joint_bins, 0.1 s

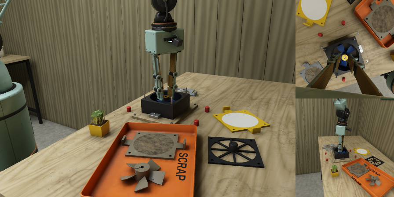R joints 53 35 118 0 27 65, 428 -532 82, 0 0 -100, -88 48 0, 33. Torso joints 148. Base. Camera -371 -1000 408, 77 53 -35, 55 -83 -5

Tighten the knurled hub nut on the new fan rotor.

128 128 128 128 128 97 48 128 128 128 128
